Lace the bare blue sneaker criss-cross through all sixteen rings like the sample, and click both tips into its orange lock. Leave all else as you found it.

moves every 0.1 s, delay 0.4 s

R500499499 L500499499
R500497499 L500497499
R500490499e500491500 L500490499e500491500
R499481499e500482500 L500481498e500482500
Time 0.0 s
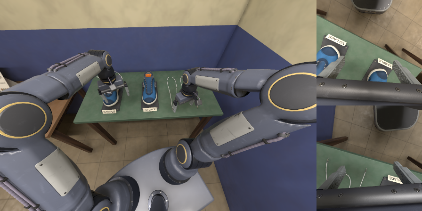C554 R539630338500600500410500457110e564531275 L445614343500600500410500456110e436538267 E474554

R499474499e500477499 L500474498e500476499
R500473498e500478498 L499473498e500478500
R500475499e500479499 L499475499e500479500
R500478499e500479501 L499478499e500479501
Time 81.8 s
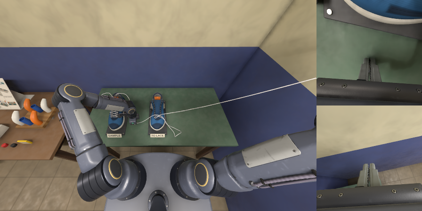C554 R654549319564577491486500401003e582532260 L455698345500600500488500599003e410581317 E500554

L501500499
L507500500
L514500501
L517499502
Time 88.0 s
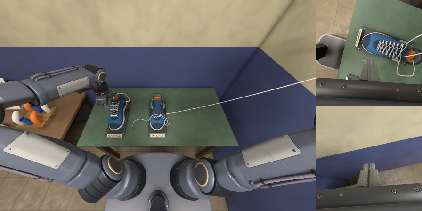C554 R654549319564577491486500401003e582532260 L429631337487599497463498593012e410540271 E500554

L515535502503470497500
L514535502503471497500
L513536501503471497500e498514523
L513536501503471497500
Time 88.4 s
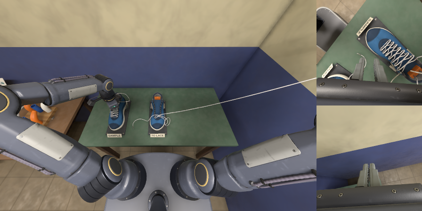C554 R654548319564577491486500401003e582532260 L435644338493600497431498573020e409544280 E500554

L514537502502471498500
L514539502502471498500
L514540502501471499500
L513539502501472499500
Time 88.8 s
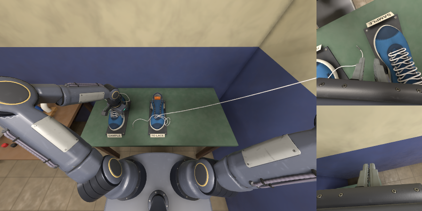C554 R654549319564577491486500401003e582532260 L440659339498600499408499539020e408550289 E500554

L513541502501473500500
L510539501501478500500e515522530
L507535500500485500500
L503522499500492500500
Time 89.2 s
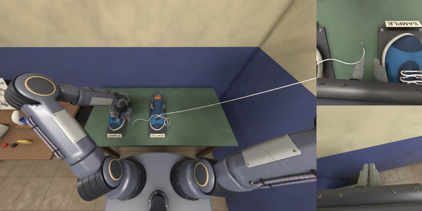C554 R654549319564577491486500401003e582532260 L446676340500600500400500499020e413557302 E500554

hold
hold
L500499499
hold
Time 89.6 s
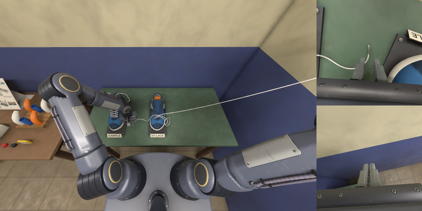C554 R654549319564577491486500401003e582532260 L449690340500600500403500475020e419565313 E500554

L500504500500499500500
L500514500
L501520499500498500500
L500517499
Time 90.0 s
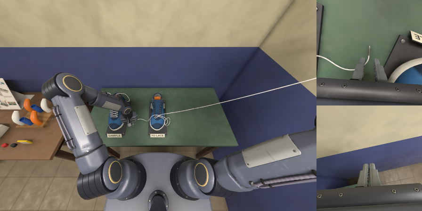C554 R654549319564577491486500401003e582532260 L449690340500600500403500475020e419565313 E500554

L500510499
L499505499
hold
hold
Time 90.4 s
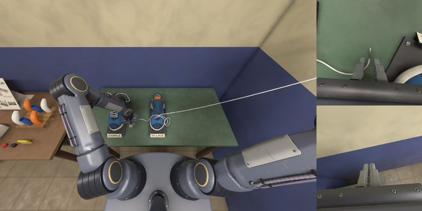C554 R654549319564577491486500401003e582532260 L450697340500600500404500473020e421569317 E500554

L500500499500500500480
hold
hold
hold
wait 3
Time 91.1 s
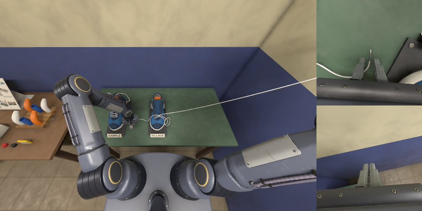C554 R654549319564577491486500401003e582532260 L450698340500600500404500473020e421570318 E500554

hold
L500480501500503499500
L500463503500507499500
L499459504501511500500
L499469505500514500500
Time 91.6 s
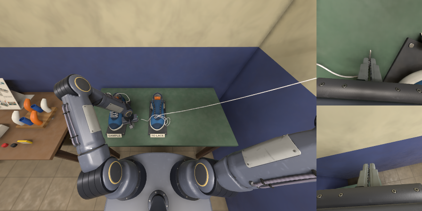C554 R654549319564577491486500401003e582532260 L450698340500600500404500473004e421570318 E500554

L499475507500516500500
L499478508500518500500
L500480507500519500500e491498491
L500481508500519500500e491499492
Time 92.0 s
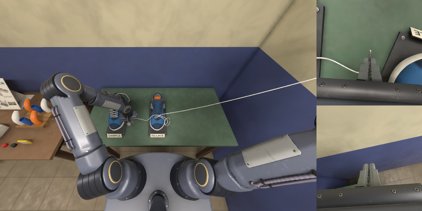C554 R654549319564577491486500401003e582532260 L450685342500600501401500484004e417562310 E500554

L500481508500519500500e492498493
L500481507500519500500
L499481507500519500500
L498480506500519500500
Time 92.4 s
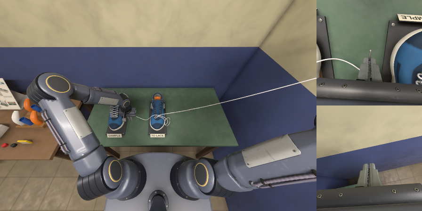C554 R654548319564577491486500401003e582532260 L450675346500600500401500513004e413560306 E500554

L497478505500519501500
L494476503500519501500
L491473499499518502500
L486468496498519502500
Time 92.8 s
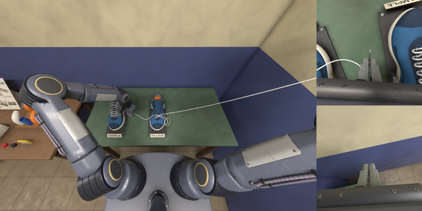C554 R654549319564577491486500401003e582532260 L450667349500600500408500540004e411558303 E500554

L482464493498519503500
L479460491498519504500
L476457488497518505500e496484471
L473454486497518505500
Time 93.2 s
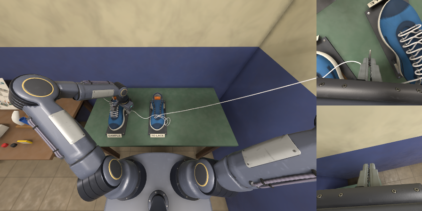C554 R654548319564577491486500401003e582532260 L447658349498600499420499560004e409554297 E500554

L472455484497518505500
L471453484497518505500
L471453485497518505500
L471453485497518506500
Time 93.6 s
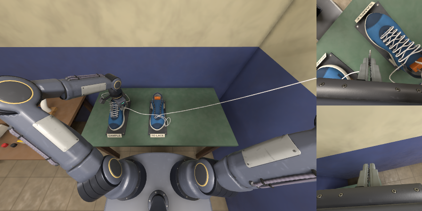C554 R654548319564577491486500401003e582532260 L436639345491600497442497581004e408547284 E500554

L470454484497517506500
L468454484497516506500
L465456486497513507500
L462455486497511508500
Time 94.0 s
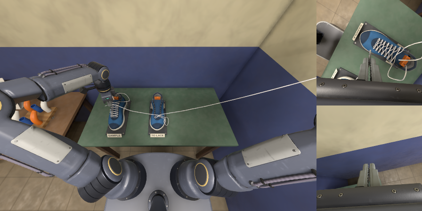C554 R654548319564577491486500401003e582532260 L424619339483598496465497594004e411539270 E500554

L460458487497508509500
L457458487498505510500
L453459488498502511500
L451460488498501511500
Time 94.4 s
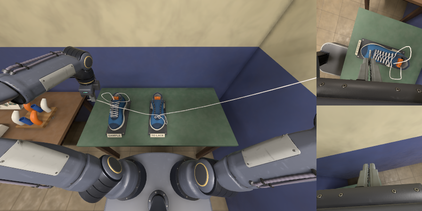C554 R654548319564577491486500401003e582532261 L410600333473596497484499599004e417534258 E500554

L450460488498500512500
L449460488499499512500
L450461489499498512500
L451462489499498511500
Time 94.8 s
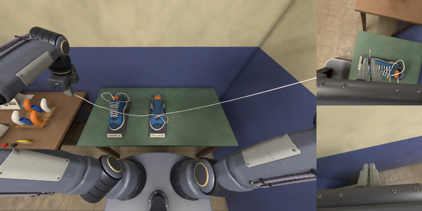C554 R654548320564577491486500401003e582532261 L394586329461592496489500599004e420532253 E500554

L453463489499499511500
L455465489499499510500
L461468491499499508500
L469475492
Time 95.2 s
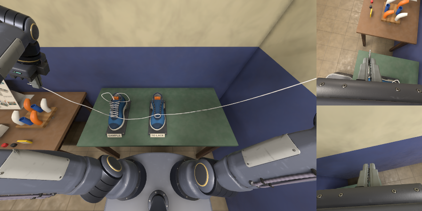C554 R654548319564577491486500401003e582532261 L371567325446584493487500599004e420532254 E500554

L482485495500500503500
L493494497
hold
hold
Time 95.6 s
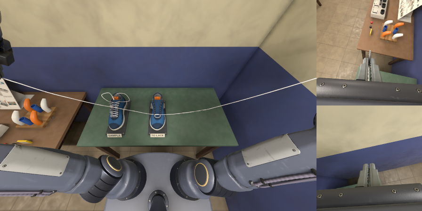C554 R654548319564577491486500401003e582532261 L355554321437578491486500599004e417534257 E500554

hold
hold
hold
hold
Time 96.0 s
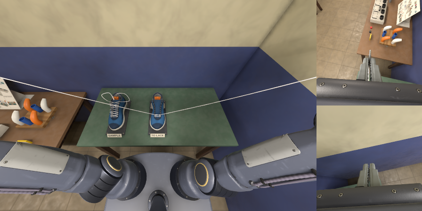C554 R654548319564577491486500401003e582532261 L353553321436576491486500599004e417534257 E500554

hold
hold
hold
hold
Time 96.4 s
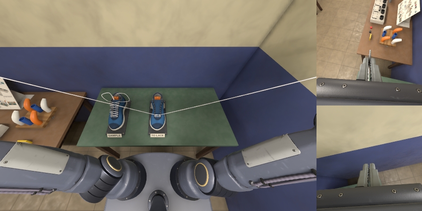C554 R654548319564577491486500401003e582532261 L353553321436576491486500599004e417534257 E500554

R493526503502505505500 L523507504504492496500
R487553508504510510500 L546514509508485493500
R484568511505512513500 L559518512509482492500e496502506
R484566511505512514500 L558517511509481491500
